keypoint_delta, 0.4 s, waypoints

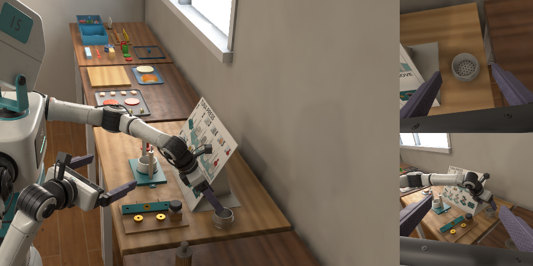R -183 671 1058, 43 23 87, 85 20 -48, 128. L 110 953 1369, 54 83 17, 29 0 -96, 95. Base. Camera 1926, 3 46 89, 100 -6 0

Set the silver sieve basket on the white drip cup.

R500500500500500500500500500 L505502503501498499502499500 B500500500
